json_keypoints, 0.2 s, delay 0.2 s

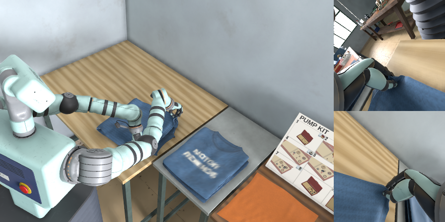R 686 -241 68, 0 0 -100, 82 -57 0, 1, tips 13 35 103, 16 47 105, 4 48 105. L 414 -175 21, 5 5 -100, 65 75 7, 1, tips 13 -30 105, 19 -42 106, 4 -44 106. Base. Camera -352 -656 1174, 66 29 -69, 45 -89 5
{"right": {"points": [685.3, -241.5, 187.7, 677.2, -235.1, 67.7, 694.0, -246.9, 67.7], "thumb": [13.4, 34.6, 102.8], "index": [16.1, 47.4, 104.7], "middle": [4.0, 48.2, 104.5]}, "left": {"points": [407.9, -180.7, 141.2, 420.5, -166.9, 22.2, 407.1, -182.5, 20.7], "thumb": [13.4, -30.0, 105.3], "index": [19.1, -42.4, 105.5], "middle": [4.1, -44.0, 106.4]}, "base": [0.0, 0.0, 0.000]}

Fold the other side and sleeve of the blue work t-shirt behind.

{"right": {"points": [685.4, -241.5, 187.7, 677.6, -235.3, 67.7, 693.9, -246.8, 67.8], "thumb": [14.9, 48.9, 96.5], "index": [16.4, 35.3, 99.6], "middle": [4.1, 43.2, 102.3]}, "left": {"points": [415.9, -173.7, 170.5, 423.3, -163.4, 50.8, 411.4, -179.5, 50.3], "thumb": [15.1, -53.6, 95.5], "index": [15.8, -27.0, 98.1], "middle": [3.9, -34.0, 101.4]}, "base": [0.0, 0.0, -0.001]}
